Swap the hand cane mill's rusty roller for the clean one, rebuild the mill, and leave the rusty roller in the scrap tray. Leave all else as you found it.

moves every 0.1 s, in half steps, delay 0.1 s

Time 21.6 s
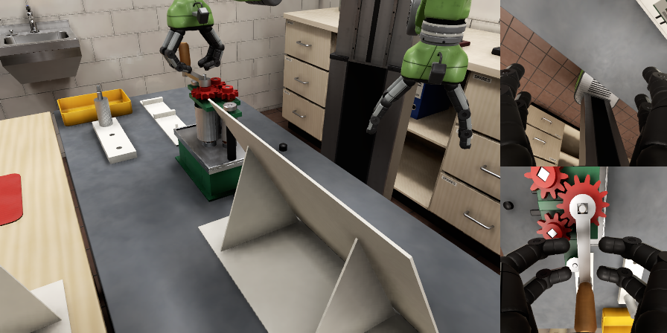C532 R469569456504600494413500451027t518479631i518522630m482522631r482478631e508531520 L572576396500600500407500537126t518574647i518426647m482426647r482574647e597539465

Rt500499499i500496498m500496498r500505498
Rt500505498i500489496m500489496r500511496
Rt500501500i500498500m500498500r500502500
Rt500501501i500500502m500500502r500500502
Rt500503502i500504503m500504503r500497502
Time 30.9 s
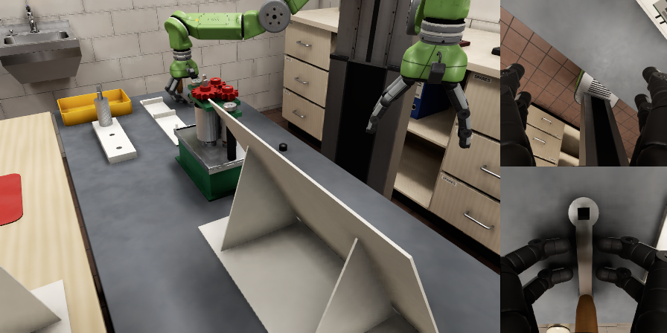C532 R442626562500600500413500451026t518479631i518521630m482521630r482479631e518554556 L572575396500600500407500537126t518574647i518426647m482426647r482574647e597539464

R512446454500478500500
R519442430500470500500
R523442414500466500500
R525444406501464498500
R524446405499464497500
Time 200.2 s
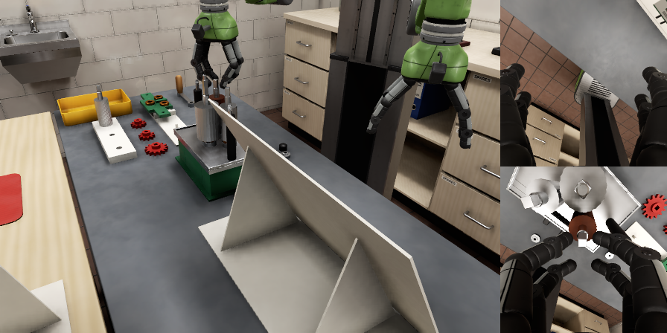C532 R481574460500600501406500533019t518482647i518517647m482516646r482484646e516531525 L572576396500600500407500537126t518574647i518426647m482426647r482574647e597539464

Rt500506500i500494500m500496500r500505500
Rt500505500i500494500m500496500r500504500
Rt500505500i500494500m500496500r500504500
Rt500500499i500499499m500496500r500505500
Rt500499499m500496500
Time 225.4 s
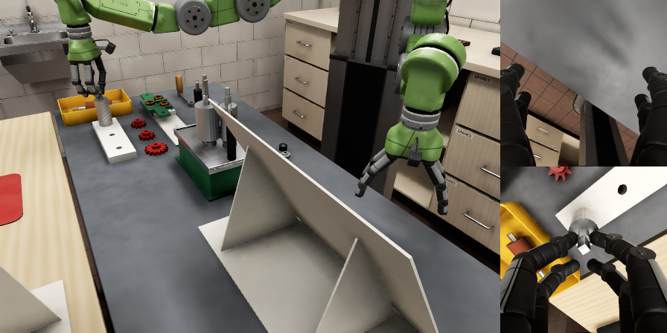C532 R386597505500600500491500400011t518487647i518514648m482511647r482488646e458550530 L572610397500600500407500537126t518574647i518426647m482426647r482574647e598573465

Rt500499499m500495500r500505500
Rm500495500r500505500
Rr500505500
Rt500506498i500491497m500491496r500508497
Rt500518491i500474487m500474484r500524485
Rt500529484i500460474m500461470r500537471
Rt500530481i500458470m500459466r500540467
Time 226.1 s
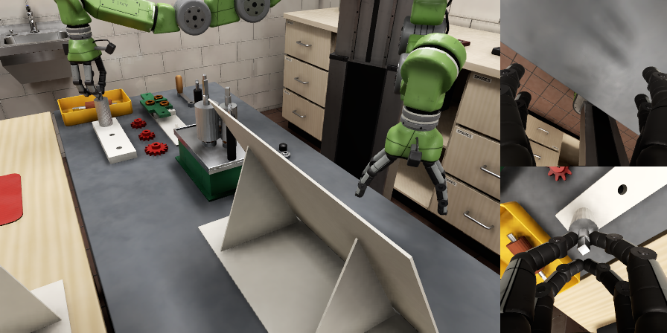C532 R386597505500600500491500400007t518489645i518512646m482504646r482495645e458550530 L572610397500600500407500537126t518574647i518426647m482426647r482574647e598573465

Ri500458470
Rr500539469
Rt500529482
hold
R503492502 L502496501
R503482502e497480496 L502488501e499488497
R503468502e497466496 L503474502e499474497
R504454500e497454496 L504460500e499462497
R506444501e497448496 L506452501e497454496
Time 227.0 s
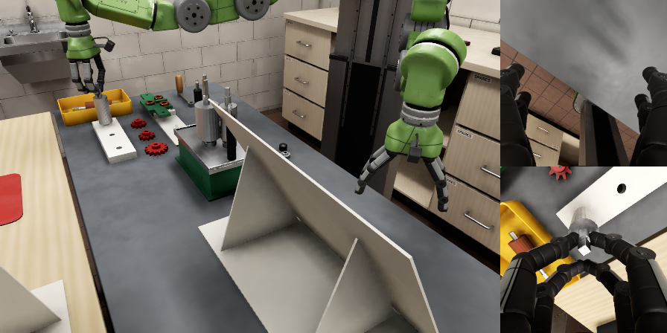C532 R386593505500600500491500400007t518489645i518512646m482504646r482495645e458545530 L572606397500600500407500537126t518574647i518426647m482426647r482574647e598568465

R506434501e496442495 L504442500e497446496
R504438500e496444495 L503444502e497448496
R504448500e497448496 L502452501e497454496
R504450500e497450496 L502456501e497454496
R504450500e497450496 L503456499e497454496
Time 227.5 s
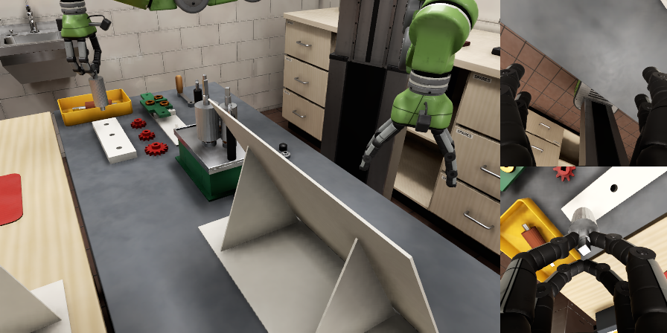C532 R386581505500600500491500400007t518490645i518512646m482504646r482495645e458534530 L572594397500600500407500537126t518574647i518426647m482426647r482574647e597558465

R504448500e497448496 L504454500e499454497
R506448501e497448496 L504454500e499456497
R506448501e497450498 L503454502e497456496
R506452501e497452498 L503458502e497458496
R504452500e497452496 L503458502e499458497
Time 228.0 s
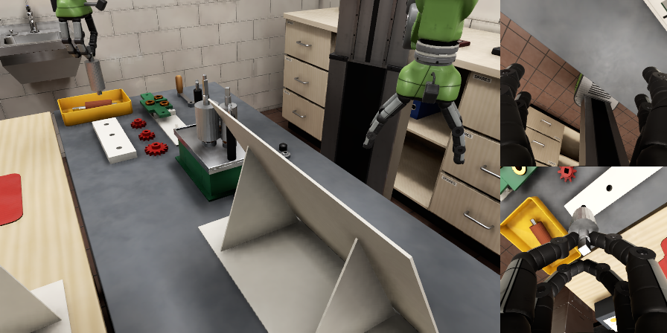C532 R386568505500600500491500400007t519490645i518512646m482504646r482495645e458522530 L572582397500600500407500537126t518574647i518426647m482426647r482574647e597545465

R504454500e497452496 L504458500e497460496
R504462500e499458497 L504466500e499466497
R506474501e498468499 L504478500e499476497
Re500482500
hold
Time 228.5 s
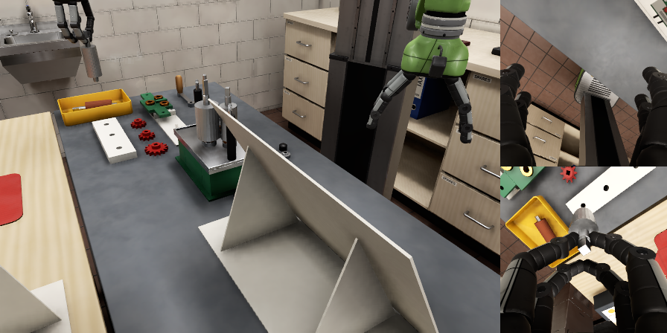C532 R386559505500600500491500400007t519490645i518512646m482504646r482495645e458512530 L572573397500600500407500537126t518574647i518426647m482426647r482574647e598536465

hold
hold
hold
R531494494500508500500
R559498485501514498500
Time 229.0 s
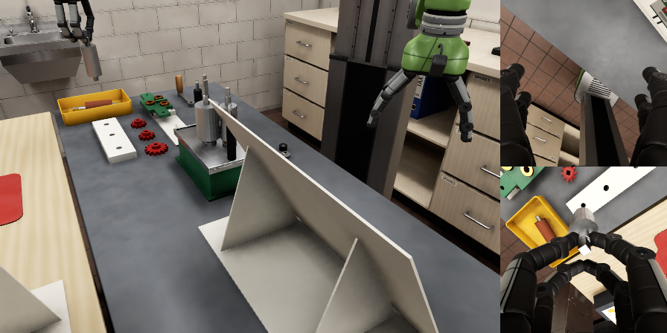C532 R386559505500600500491500400007t519490645i518512646m482504646r482495645e459512530 L572573397500600500407500537126t518574647i518426647m482426647r482574647e598536465

R586504473501520498500
R603504468500524500500
R611504466500526500500e576536495
R611504466501526498500e580514497
R608506467500526496500e578504500
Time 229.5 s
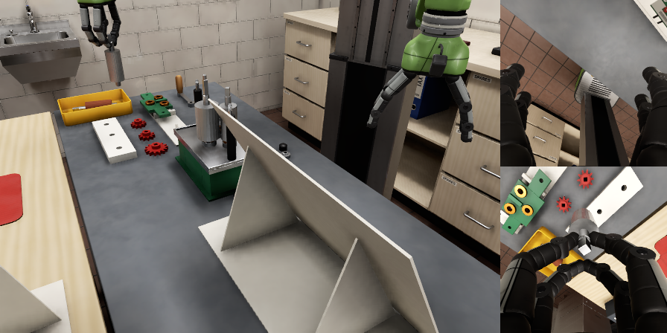C532 R407561498498600500473499404007t519490645i518512646m482504646r482495645e475525529 L572573396500600500407500537126t518574647i518426647m482426647r482574647e598536465

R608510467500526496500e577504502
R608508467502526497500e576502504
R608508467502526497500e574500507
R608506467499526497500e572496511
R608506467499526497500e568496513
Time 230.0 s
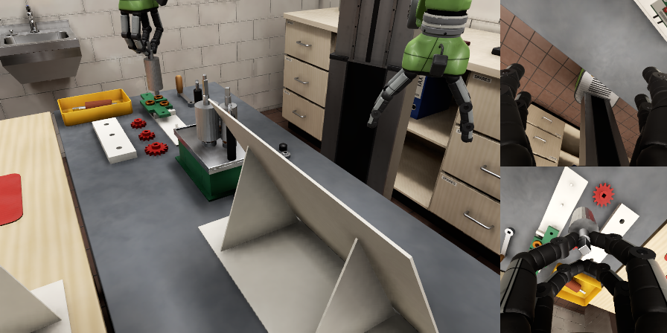C532 R435564489499600500452500412007t519490645i518512646m482504646r482495645e496527530 L572573396500600500407500537126t518574647i518426647m482426647r482574647e598535465

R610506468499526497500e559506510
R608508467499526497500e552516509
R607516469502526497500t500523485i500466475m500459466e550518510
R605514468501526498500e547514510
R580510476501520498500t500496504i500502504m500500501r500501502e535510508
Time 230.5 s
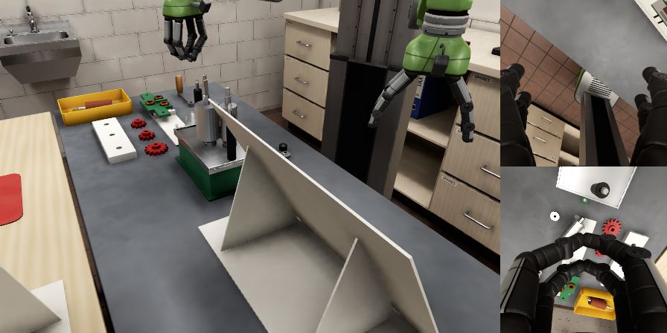C532 R463566480499600500433499426000t519496643i518505643m482504646r482495645e513530534 L573573396500600500407500537126t518574647i518426647m482426647r482574647e597536465

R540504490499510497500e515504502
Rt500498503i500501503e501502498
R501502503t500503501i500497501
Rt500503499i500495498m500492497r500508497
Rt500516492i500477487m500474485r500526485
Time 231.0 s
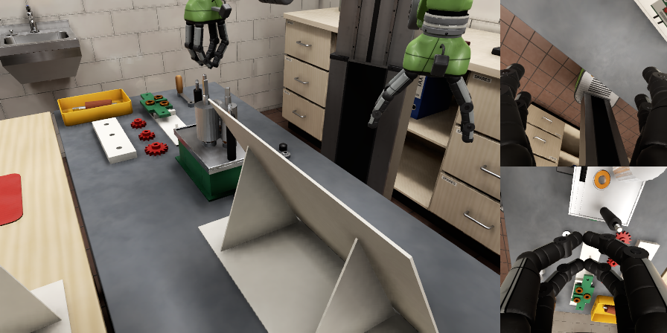C532 R473568477500600500426500433000t519492647i518507647m482507648r482493648e517532535 L572573396500600500407500537126t518574647i518426647m482426647r482574647e597536465

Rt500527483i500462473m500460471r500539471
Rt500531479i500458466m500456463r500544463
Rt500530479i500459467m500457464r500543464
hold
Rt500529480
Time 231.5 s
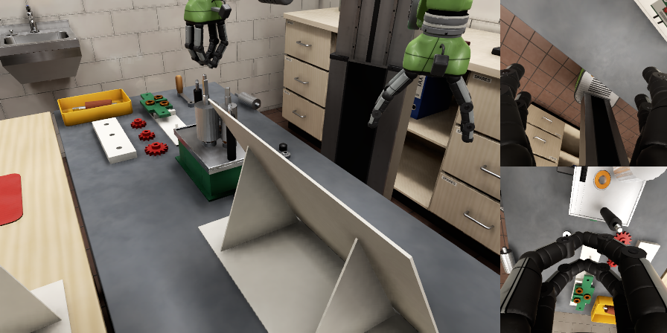C532 R473568477500600500426500433000t519495646i518504646m482505646r482496646e517532535 L572573396500600500407500537126t518574647i518426647m482426647r482574647e597536465

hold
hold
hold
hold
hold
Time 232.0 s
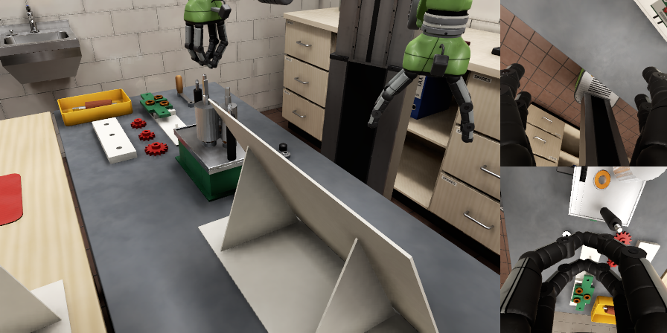C532 R473568477500600500426500433000t519495645i518504646m482505646r482496646e517532535 L572573396500600500407500537126t518574647i518426647m482426647r482574647e597536465

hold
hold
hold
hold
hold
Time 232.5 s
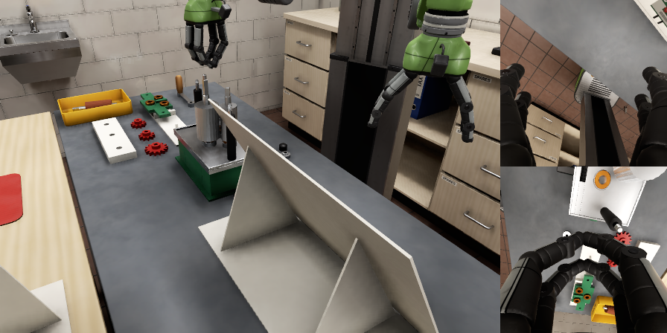C532 R473568477500600500426500433000t519495645i518504646m482505646r482496646e517532535 L572573396500600500407500537126t518574647i518426647m482426647r482574647e597536465

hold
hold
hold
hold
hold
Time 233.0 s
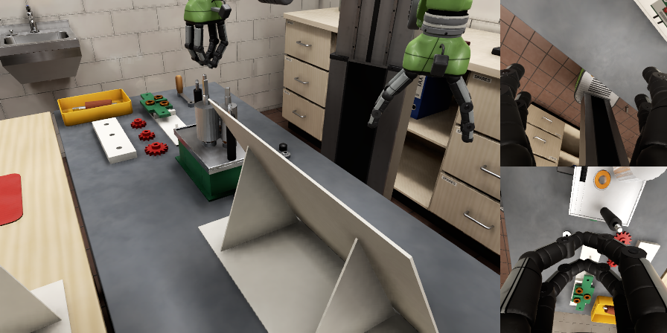C532 R473568477500600500426500433000t519495645i518504646m482505646r482496646e517532535 L572573396500600500407500537126t518574647i518426647m482426647r482574647e597536465

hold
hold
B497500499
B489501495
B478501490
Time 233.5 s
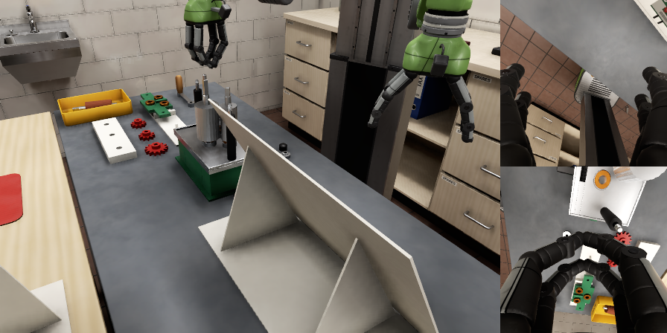C532 R473568477500600500426500433000t519495645i518504646m482505646r482496646e517532535 L572573396500600500407500537126t518574647i518426647m482426647r482574647e598536465

B467502485
B457502481
B448503476
B441504473
B436505471
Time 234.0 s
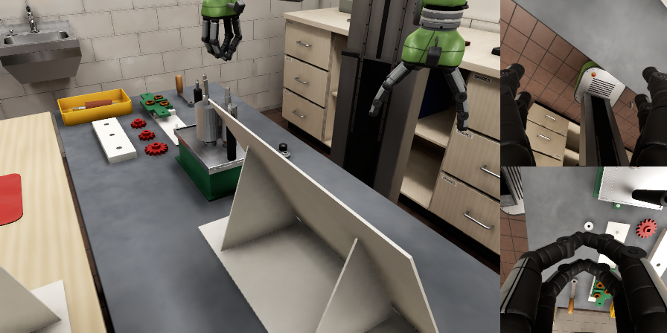C532 R485568500500600500421500438000t519495645i518504646m482505646r482496646e535532558 L578573413500600500410500544126t518574647i518426647m482426647r482574647e610536482

B434505470
B432505469
B433505469
B435505470
B439504473
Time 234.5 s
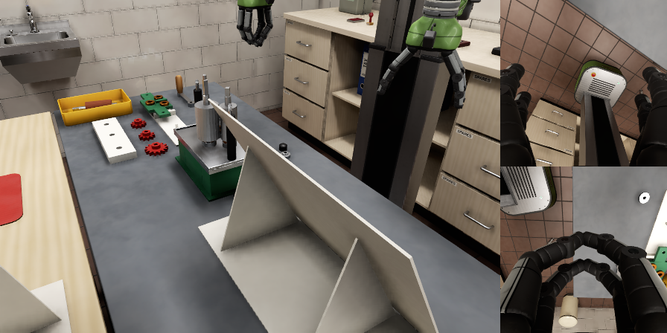C532 R504568532500600500416500446000t519495645i518504646m482505646r482496646e557532582 L588573436500600500415500553126t518574647i518426647m482426647r482574647e625536499

B445504475
B453503479
B462502483
B473501488
B484501492
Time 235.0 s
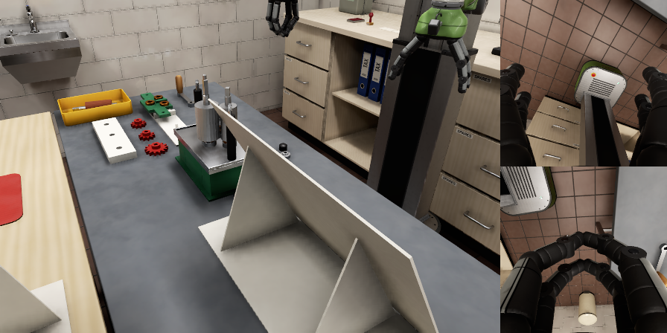C532 R525567559500600500411499454000t519495645i518504646m482505646r482496646e581532603 L600572456500600500420500560126t518574647i518426647m482426647r482574647e641536515

hold
hold
hold
hold
hold
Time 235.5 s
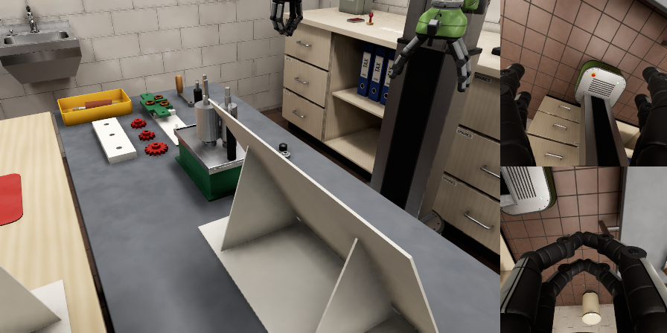C532 R527568562500600500411500455000t519495645i518504646m482505646r482496646e584532606 L601573458500600500421500561126t518574647i518426647m482426647r482574647e643536517

hold
hold
hold
hold
R484504523500504500500m500457465r500543465
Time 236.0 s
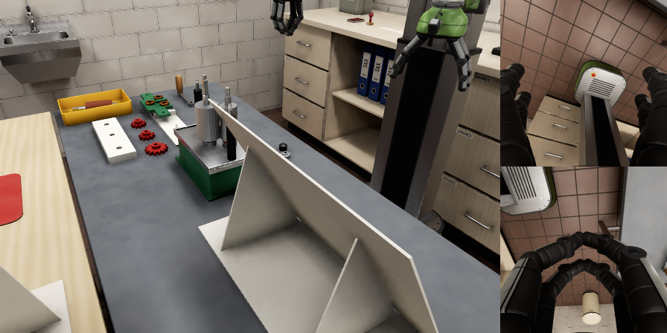C532 R527568562500600500411500455000t519495645i518504646m482505646r482496646e585532606 L601572458500600500421500561126t518574647i518426647m482426647r482574647e643536517

R472508549500508500500t500523485i500466475m500464473r500536473
R459514574500510500500t500505495i500487491m500486490r500514490
R449514588500512500500t500487500i500511500m500511499r500489499
R445516596500514500500t500484501i500518501m500517500r500483500
R445518596500516500500
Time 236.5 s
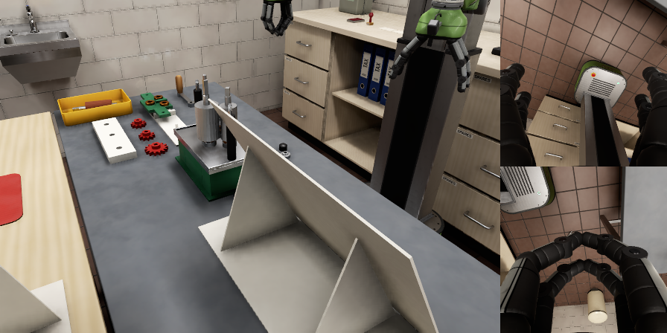C532 R519570575500600500408500461000t519492645i518504644m482506645r482494645e583534610 L601573458500600500421500561126t518574647i518426647m482426647r482574647e643536517

R447520596502516500500e480500522
R451518597501514502500e480498522
R459518599501514502500e482504524
R466522603501516502500e484508525
R472522604501516502500
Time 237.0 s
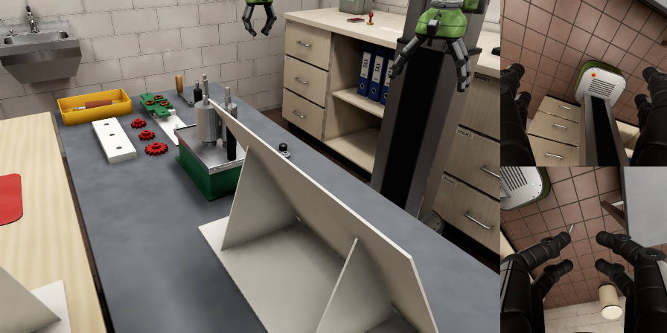C532 R504576604501600500403501476027t519479646i518522646m482522646r482478646e577535617 L601573458500600500421500561126t518574647i518426647m482426647r482574647e643536517

R480524606501516502500
R488526606502516500500
R496526606502516500500
R505526606502516500500
R513526606502516500500
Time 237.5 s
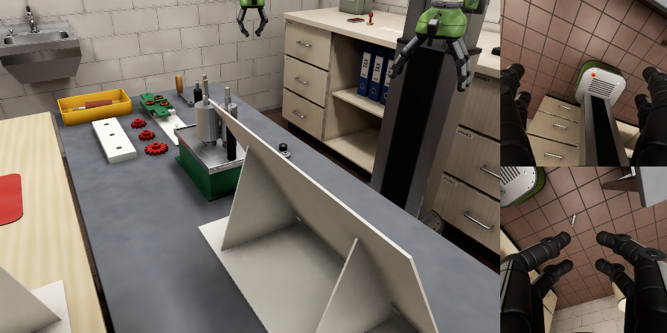C532 R500583629501600500401500489028t519478646i518522646m482522646r482478646e575538624 L601573458500600500421500561126t518574647i518426647m482426647r482574647e643536517

R522528604502514500500
R530530602501514502500
R537528600500516502500
R541528599500514500500e517508525
R546528596502514500500e517506523
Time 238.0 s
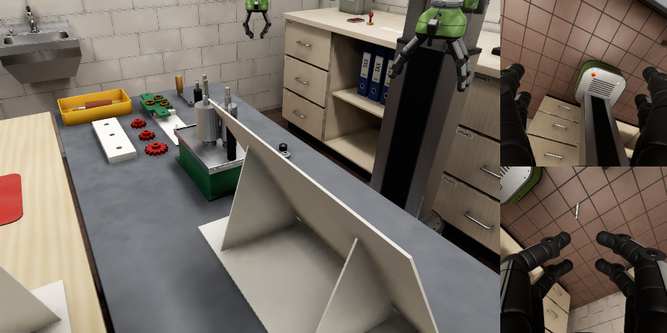C532 R506591656500600499400500503028t519478646i518522646m482522646r482478646e577542631 L601573458500600500421500561126t518574647i518426647m482426647r482574647e643536517

R551530593502514500500e518512521
R556532592502512499500
R556530592502512499500
R556528590502514500500
R553526587502512500500
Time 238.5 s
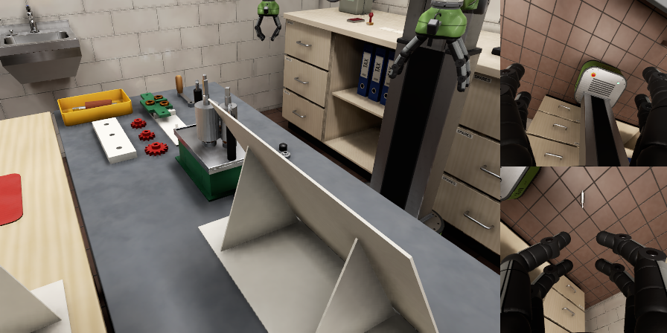C532 R519599682500600499401500515028t519478646i518522646m482522646r482478646e581544638 L601573458500600500421500561126t518574647i518426647m482426647r482574647e643536517

R544522571502510500500
R533516551502508500500
R520508528
hold
hold
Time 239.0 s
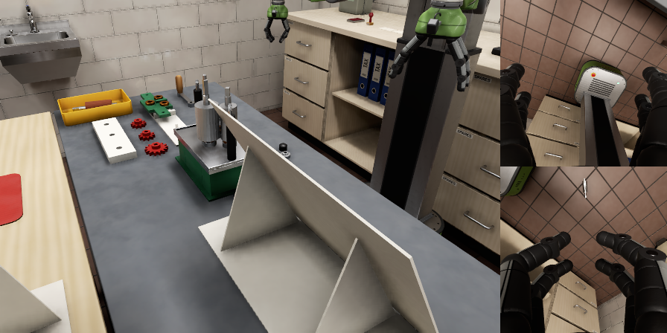C532 R528604698500600500403500523028t519478646i518522646m482522646r482478646e583546643 L601573458500600500421500561126t518574647i518426647m482426647r482574647e643536517

hold
R502498500
hold
R502500500 L504500501
R502506500 L504504501
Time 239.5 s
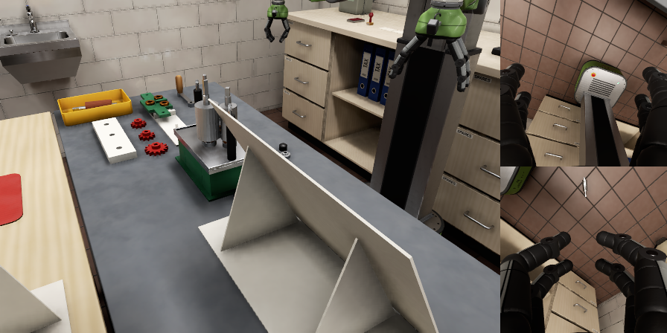C532 R528604698500600500403500523028t519478646i518522646m482522646r482478646e583546643 L601573458500600500421500561126t518574647i518426647m482426647r482574647e643536517

R502512499e498510500 L502512500e500512500
R502518499e500518500 L502520499e500520500
R502524499e500528500 L502526499e500528500
R502530500e498532501 L502530500e500532500
R502538500e500536502 L502536500e500538500
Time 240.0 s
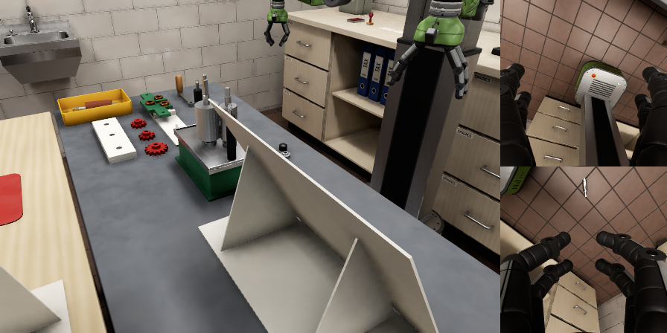C532 R528609698500600500403500523028t519478646i518522646m482522646r482478646e583549643 L601578458500600500421500561126t518574647i518426647m482426647r482574647e643540517

R502542500e500540500 L504544501e500542500
R504548501e500544500 L504550501e502548500
R504548501e500546500 L504550501e500548500
R502544500e500546500 L502544499e500546500
R502542499e500546500 L502544499e500546500
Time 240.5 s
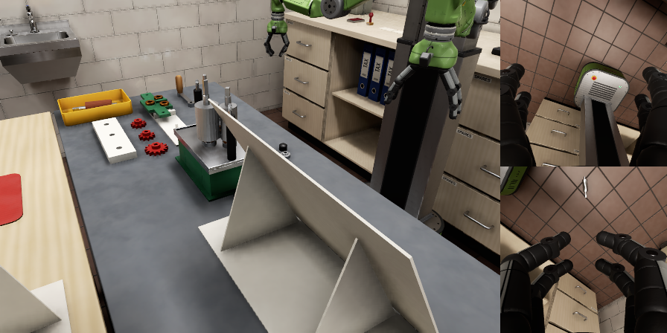C532 R528622698500600500403500523028t519478646i518522646m482522646r482478646e583560643 L601590458500600500421500561126t518574647i518426647m482426647r482574647e643551517

R502544499e500546500 L502546500e500546500
R502544500e500546500 L504544501e500546500
R502544500e498546501 L504544501e500546500
R502544500e500546502 L502546500e500546500
R502544500e500546500 L502546500e500546500
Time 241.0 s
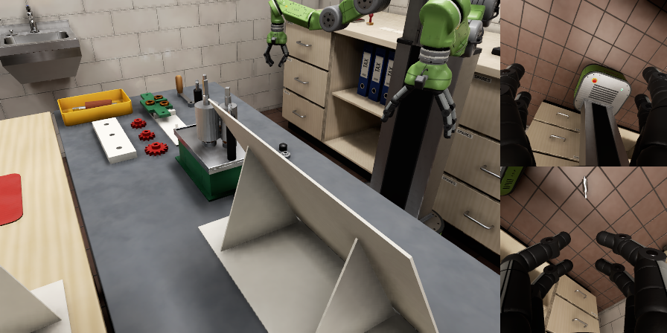C532 R528635698500600500403500523028t519478646i518522646m482522646r482478646e583575643 L601603458500600500421500561126t518574647i518426647m482426647r482574647e643566517

R502544500e500546500 L502544500e500546500
R502546499e500546500 L502546499e500546500
R502542499e500546500 L502544500e500544500
R502542500e500546500 L502544500e500544500
R504544501e500546502 L504544501e500546500
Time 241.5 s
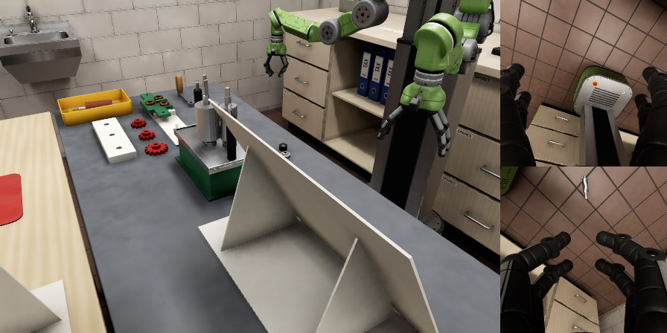C532 R528646698500600500403500523028t519478646i518522646m482522646r482478646e583585643 L601614458500600500421500561126t518574647i518426647m482426647r482574647e643576517

R504544501e500546502 L504544501e500546500
R502544500e500546500 L502544499e500546500
R502546500e498546501 L502546499e500546500
R502544499e498544500 L502544500e500546500
R502540500e500542500 L502542500e500542500
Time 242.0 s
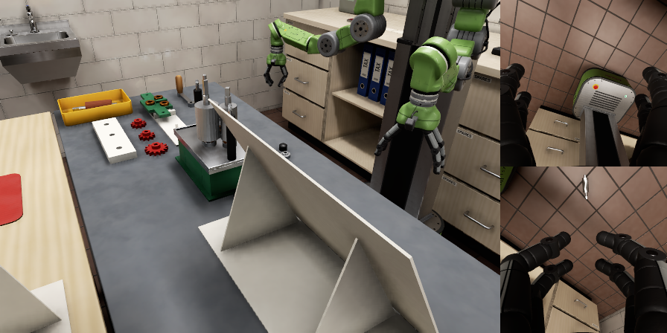C532 R529658698500600500403500523028t519478646i518522646m482522646r482478646e583597643 L601627458500600500421500561126t518574647i518426647m482426647r482574647e643588517

R502538500500500500500e498542501 L502540500e500540500
R502542500e498542501 L502542500e500544500
R502544500e500544500 L502544500e500546500
R502542500e500544500 L502542500e500544500
R502542500e500544500 L502542500e500542500
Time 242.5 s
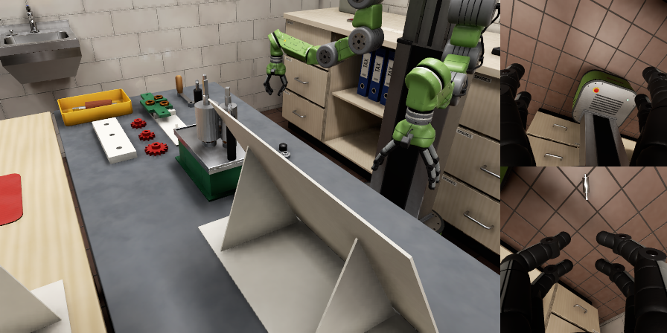C532 R529670698500600500403500523028t519478646i518522646m482522646r482478646e583608643 L601638458500600500421500561126t518574647i518426647m482426647r482574647e643600517

R502542500e500544500 L502542499e500542500
R502542499e500544500 L502544499e500544500
R500540500e500542500 L502542500e500544500
R500540500e500542500 L502542500e500542500
R502538500e500542500 L502540500e500540500
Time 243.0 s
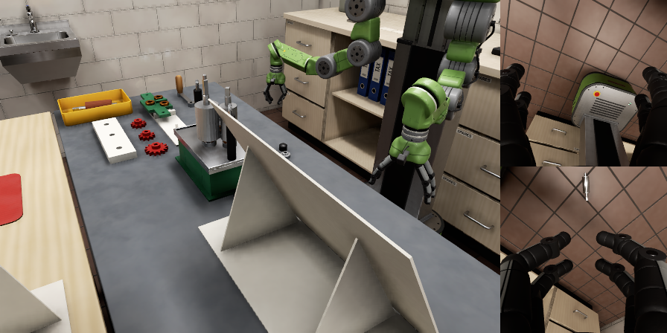C532 R528681698500600500403500523028t519478646i518522646m482522646r482478646e582620643 L601649458500600500421500561126t518574647i518426647m482426647r482574647e643611517

R502540500e500542500 L502540500e500542500
R502540500e500542500 L502540500e500542500
R502542499e500542500 L502542500e500544500
R502542500e500542500 L502542500e500542500
R502540500e500542500 L502540500e500540500
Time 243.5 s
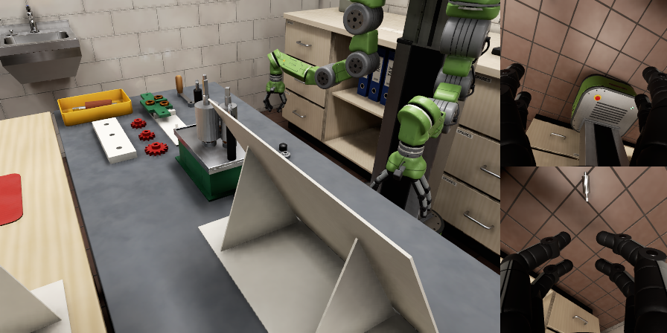C532 R529692698500600500403500523028t519478646i518522646m482522646r482478646e582631643 L601661458500600500421500561126t518574647i518426647m482426647r482574647e643622517

R502538500e500540500 L502538500e500540500
R502536500e500538500 L502538500e500540500
R502532500e500536500 L502534499e500534500
R502524500e500532500 L502526499e499530498
R500518500e500526500 L502518500e499524498
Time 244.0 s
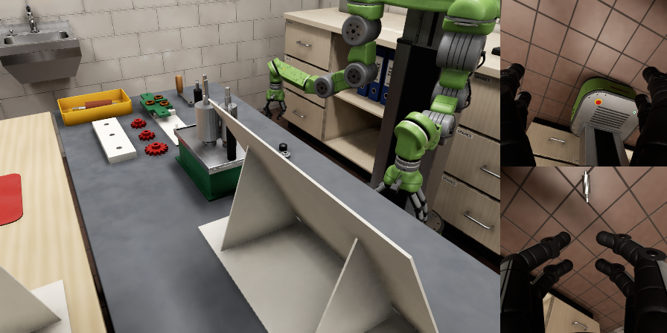C532 R529702698500600500403500523028t519478646i518522646m482522646r482478646e583642643 L601670458500600500421500561126t518574647i518426647m482426647r482574647e643632517

R500512498e500518500 L502512500e500514500
Re500508500 L502506500e500506500
R502502500 Le498504500
hold
hold
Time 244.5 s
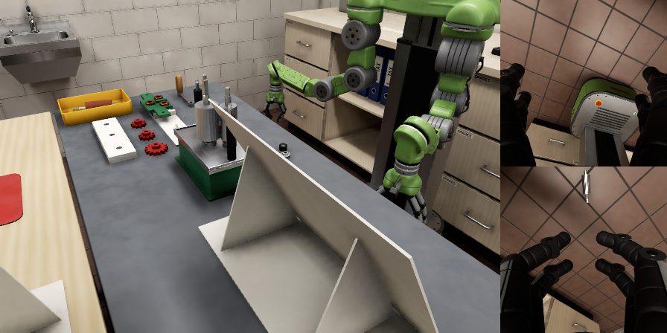C532 R529704698500600500403500523028t519478646i518522646m482522646r482478646e582646643 L601672458500600500421500561126t518574647i518426647m482426647r482574647e643636517

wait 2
R502502500 L502504500
R502506500e498506500 L502508500e500506500
R502514499e498514500 L502514500e500514500
R500520498e498522500 L502522500e500522500
R500528500e498528501 L502528500e500528500
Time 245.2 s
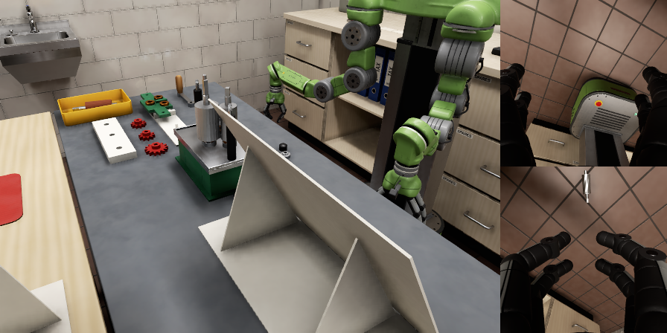C532 R529706698500600500403500523028t519478646i518522646m482522646r482478646e582647643 L601674458500600500421500561126t518574647i518426647m482426647r482574647e643638517

R502532500e500530500 L502534500e500532500
R502538500e500532500 L502540500e501536502
R502538500e500534500 L502538499e502536500
R502534500e500536500 L502534499e500534500
R502534500e500536500 L502534500e500536500
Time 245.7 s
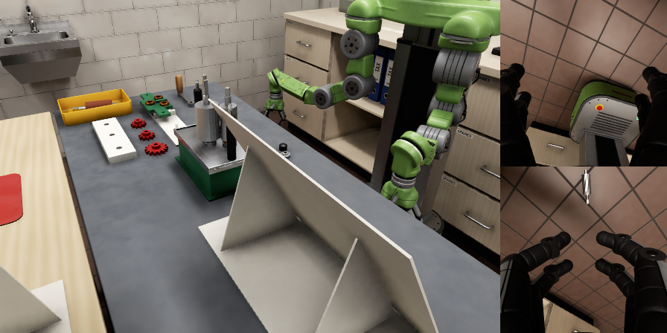C532 R528715698500600500403500523028t519478646i518522646m482522646r482478646e582655643 L601684458500600500421500561126t518574647i518426647m482426647r482574647e643646517

R502536500e500536500 L502536500e500538500
R502536500e500536500 L502536500e500538500
R500532500e500536500 L500532500e500534500
R500532498e500536500 L502532500e500534500
R502536500e500536500 L502536500e500536500
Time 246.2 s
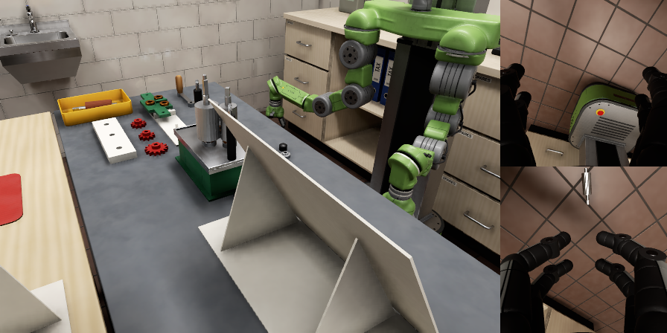C532 R528725698500600500403500523028t519478646i518522646m482522646r482478646e582667643 L601694458500600500421500561126t518574647i518426647m482426647r482574647e643658517

R502536500e500536500 L502538500e500538500
R502536500e500536500 L502536500e500536500
R500532500e500534500 L500532500e500534500
R500532500e500534500 L502534500e500534500
R502530500e500534500 L502532499e500534500
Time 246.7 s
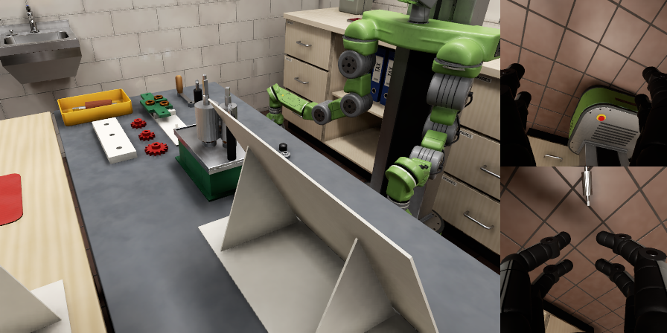C532 R529734698500600500403500523028t519478646i518522646m482522646r482478646e582674643 L601702458500600500421500561126t518574647i518426647m482426647r482574647e643665517

R502534499e500536500 L502534499e500534500
R502534500e500534500 L500532500e500534500
R500532500e500534500 L502532500e500534500
R500532500e500534500 L502534500e500534500
R502534500e500534500 L502536500e500534500
